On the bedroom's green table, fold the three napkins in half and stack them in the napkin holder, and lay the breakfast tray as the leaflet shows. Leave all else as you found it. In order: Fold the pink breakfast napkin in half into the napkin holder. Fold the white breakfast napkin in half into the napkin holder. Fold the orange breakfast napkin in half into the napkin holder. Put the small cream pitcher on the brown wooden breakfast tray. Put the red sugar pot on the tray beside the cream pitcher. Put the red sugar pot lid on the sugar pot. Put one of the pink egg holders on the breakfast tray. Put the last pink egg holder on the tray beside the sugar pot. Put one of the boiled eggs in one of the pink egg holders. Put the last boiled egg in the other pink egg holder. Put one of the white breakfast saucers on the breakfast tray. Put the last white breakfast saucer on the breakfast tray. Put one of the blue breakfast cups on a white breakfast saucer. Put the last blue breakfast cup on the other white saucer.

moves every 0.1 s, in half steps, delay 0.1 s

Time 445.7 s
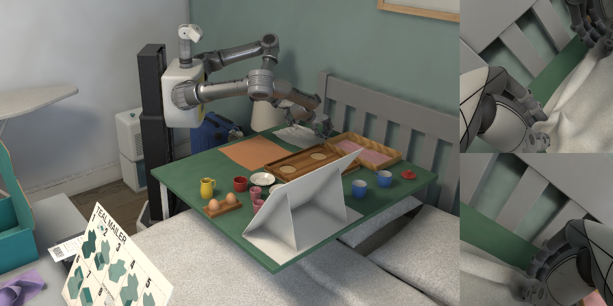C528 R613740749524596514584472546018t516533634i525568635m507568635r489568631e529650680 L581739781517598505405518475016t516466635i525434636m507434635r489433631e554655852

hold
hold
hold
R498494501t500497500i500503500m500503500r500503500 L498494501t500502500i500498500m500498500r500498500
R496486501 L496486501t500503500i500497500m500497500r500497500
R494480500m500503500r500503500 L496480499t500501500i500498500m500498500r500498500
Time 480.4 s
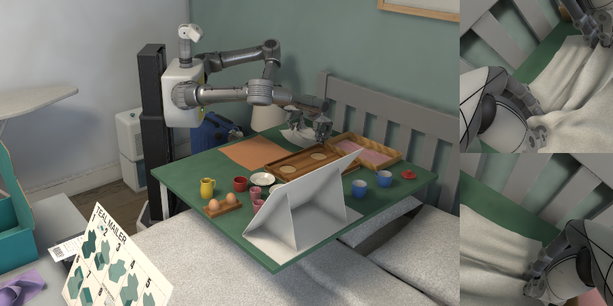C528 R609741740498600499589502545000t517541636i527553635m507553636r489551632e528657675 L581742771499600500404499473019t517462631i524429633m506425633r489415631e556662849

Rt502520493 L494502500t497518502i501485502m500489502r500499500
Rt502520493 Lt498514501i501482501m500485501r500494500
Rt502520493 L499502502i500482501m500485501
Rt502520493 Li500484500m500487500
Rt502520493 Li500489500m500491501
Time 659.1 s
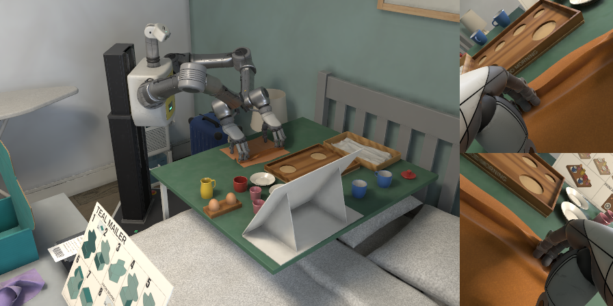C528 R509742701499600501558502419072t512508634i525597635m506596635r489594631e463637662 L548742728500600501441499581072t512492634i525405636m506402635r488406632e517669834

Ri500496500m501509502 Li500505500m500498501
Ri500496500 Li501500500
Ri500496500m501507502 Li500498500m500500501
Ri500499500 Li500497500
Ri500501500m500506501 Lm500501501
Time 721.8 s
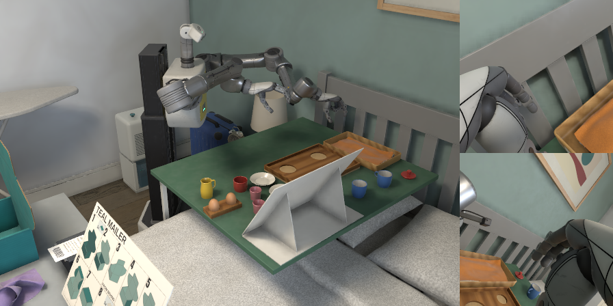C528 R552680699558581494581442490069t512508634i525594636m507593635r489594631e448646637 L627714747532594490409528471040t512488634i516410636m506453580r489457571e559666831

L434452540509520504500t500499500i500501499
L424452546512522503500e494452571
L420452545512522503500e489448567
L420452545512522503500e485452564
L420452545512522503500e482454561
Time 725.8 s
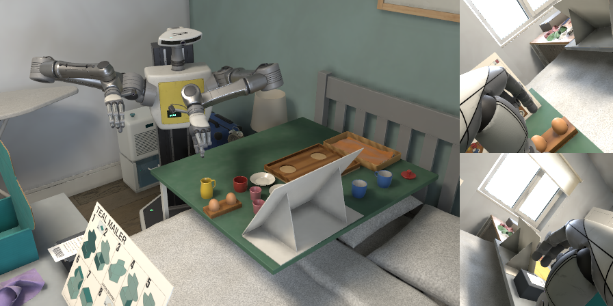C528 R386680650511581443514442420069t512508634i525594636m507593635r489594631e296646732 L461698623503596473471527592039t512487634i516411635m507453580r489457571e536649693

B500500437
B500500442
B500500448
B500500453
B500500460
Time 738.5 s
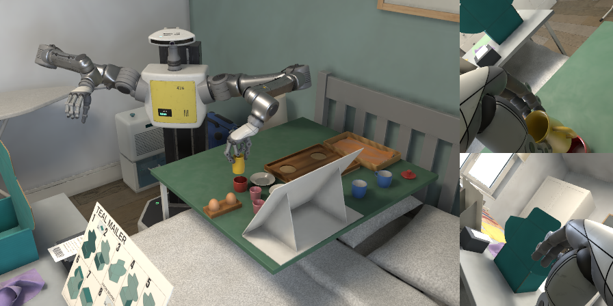C528 R347680672493581442489442419069t512508634i525594636m507593635r489594631e286646777 L509709634501600500591499542035t514476634i526425635m507425635r489453560e575655718

L551498518500464500500
L551498520500466500500
L549498519498466499500
L549496517498466499500
L549496517500466500500
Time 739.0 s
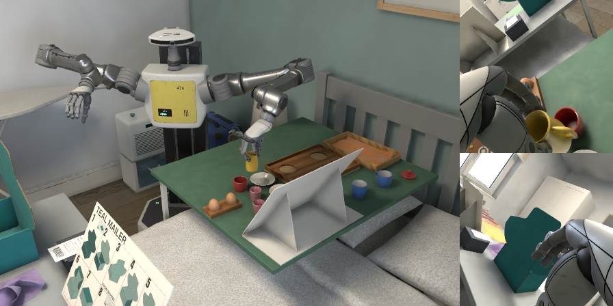C528 R347680672493581442489442419069t512508634i525594636m507593635r489594631e286646777 L523709638500600500573500569035t514476634i526425635m507425635r489453560e580653733

L549498517500466500500
L551498518500464500500
L551498520501464498500
L549498519499466498500
L549498519498466499500
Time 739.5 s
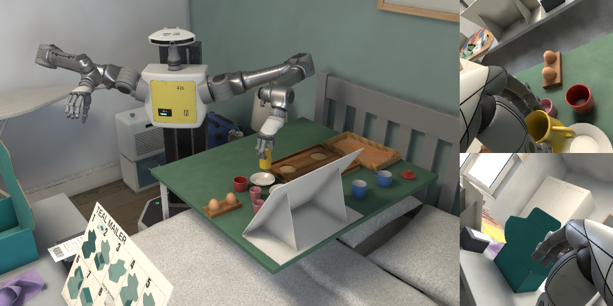C528 R347680672493581442489442419069t512508634i525594636m507593635r489594631e286646777 L536709643501600500547500588035t514476634i526425635m507425635r489453560e582651746

L549498517500466500500
L549498517500466500500
L549498517500466500500
L549496519501466498500
L549498519501466498500e501502527
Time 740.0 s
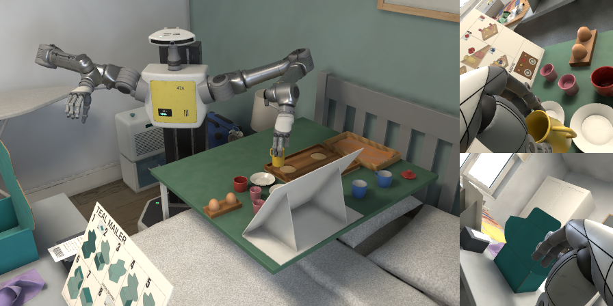C528 R347680672493581442489442419069t512508634i525594636m507593635r489594631e286646777 L550709647500600500516500599035t514476634i526425635m507425635r489453560e582649756

L549498517498466499500
L549496517498466499500
L551498520501464498500
L549498519501464498500
L547498517500466500500
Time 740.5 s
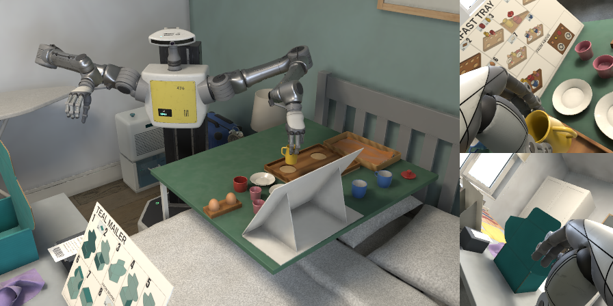C528 R347680672493581442489442419069t512508634i525594636m507593635r489594631e286646777 L564709651501600500483500599035t514476634i526425635m507425635r489453560e582648762

L547498517500466500500
L549496517501466498500
L551498520501466498500
L549498519500466500500
L549500517500464500500
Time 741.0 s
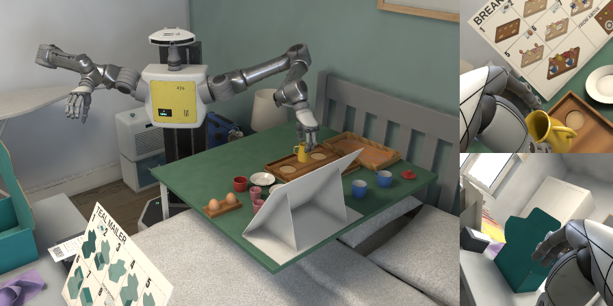C528 R347680672493581442489442419069t512508634i525594636m507593635r489594631e286646777 L577709656500600500453500588035t514476634i526425635m507425635r489453560e581647766

L549502517501464498500
L549504517501466498500
L549504517499466498500
L549506519498466499500
L549506519500466500500
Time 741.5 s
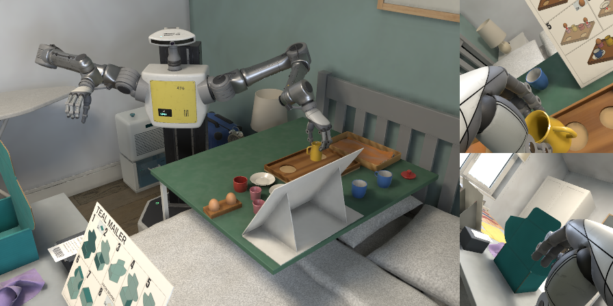C528 R347680672493581442489442419069t512508634i525594636m507593635r489594631e286646777 L591710660500600500427500569035t514476634i526425635m507425635r489453560e581647767

L549506517500466500500e504508491
L547506517501466498500
L547508517501466498500i498506499
L542520515501470498500
L532532512501476498500
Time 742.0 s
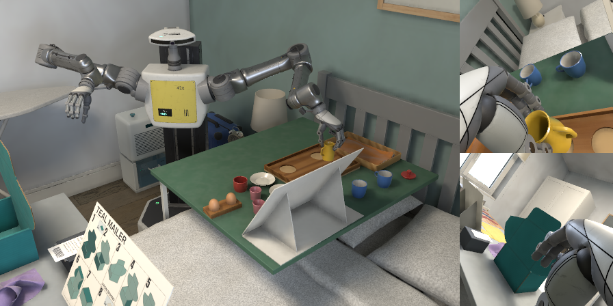C528 R348680672493581442489442419069t512508634i525594636m507593635r489594631e286646777 L604714664500600500410500543035t514476634i525425635m507425635r489453560e582648764

L518538509500486500500
L505538505
L499526502
L498516501
L498504501
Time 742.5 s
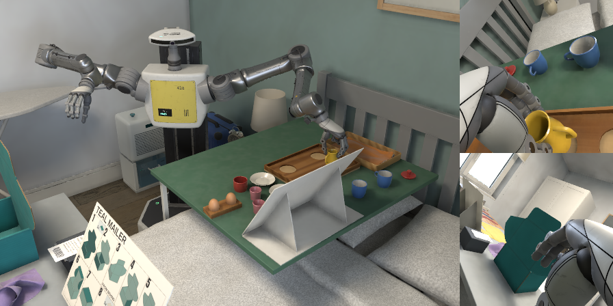C528 R348680672493581442489442419069t512508634i525594636m507593635r489594631e286646777 L606723665500600500407500537035t514476634i525425636m507425635r489453560e582648762

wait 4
L498496501
hold
hold
hold
L498500501
L497502503
L497506503
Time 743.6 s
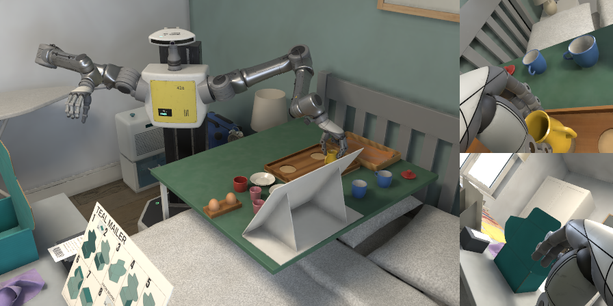C528 R348680672493581442489442419069t512508634i525594636m507593635r489594631e286646777 L606723665500600500407500538035t514476634i525425636m507425635r489453560e582648762

L497506503
L497506503
L499506504
L499506504
L499506502
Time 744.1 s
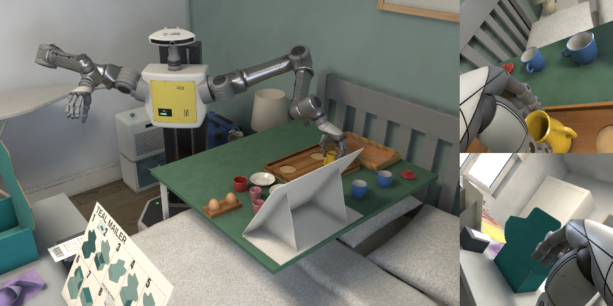C528 R348680672493581442489442419069t512508634i525594636m507593635r489594631e286646777 L605725665500600500407500538035t514476634i525425636m507425635r489453560e582648761

L499506502
L499506502
L498506501
L498506501
L499504502
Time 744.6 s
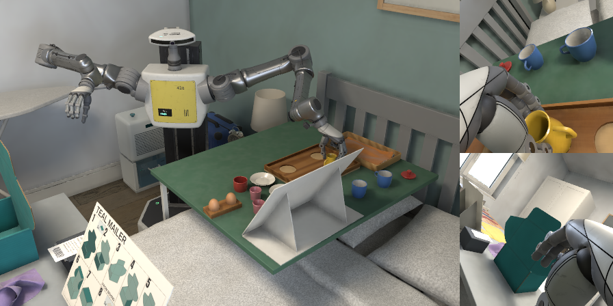C528 R348680672493581442489442419069t512508634i525594636m507593635r489594631e286646777 L605728665500600500407500538035t514476634i525425636m507425635r489453560e582649760

L499496502
L498496501
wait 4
Lt501489498i500505499
L499498502t501495499i500502499m500503499
Lt500501500i499500500m500500501
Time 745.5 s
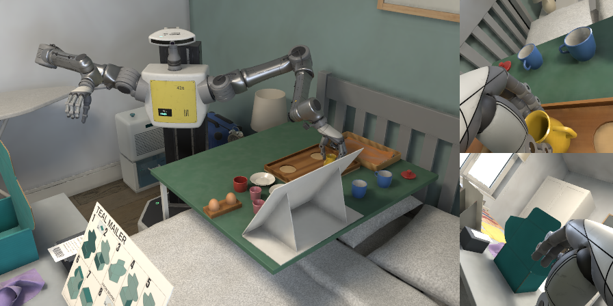C528 R348680672493581442489442419069t512508634i525594636m507593635r489594631e286646777 L605728665500600500407500538035t514476634i525425636m507425635r489453560e582649760

Li500499500m500499500
Li500499500
Lt500501500i500499500m500499499
Lt500502500i500498500m500498500
Lt499505500i500495500m500494500r500501501
Lt499507500i500492500m500491500r500502505
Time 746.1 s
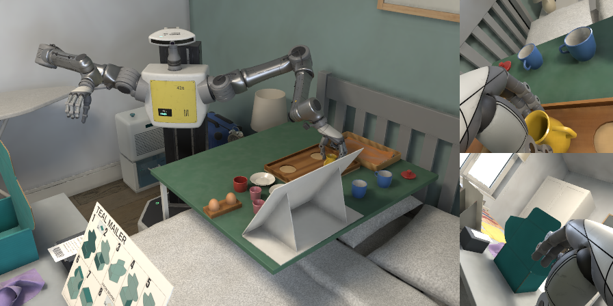C528 R348680672493581442489442419069t512508634i525594636m507593635r489594631e286646777 L605728665500600500407500538041t514479634i525422636m507422636r489453560e582649760

Lt499509500i500490500m500489500r500501506
Lt499508500i500490500m500491500r500501506
Lt499505500r500501505
Lr500502504
Lr500501503
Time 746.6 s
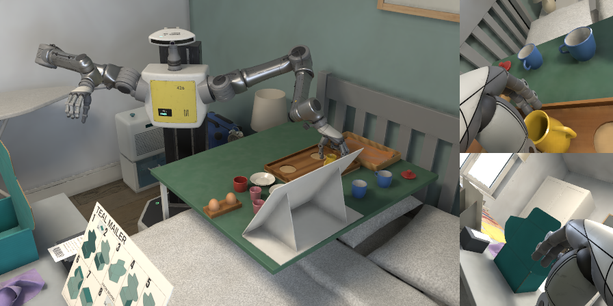C528 R347680672493581442489442419069t512508634i525594636m507593635r489594631e286646777 L605728665500600500407500538065t512490634i525408636m507409636r489456569e582649760

hold
L499494502
L499488502
L498476501
L498462501m500499500
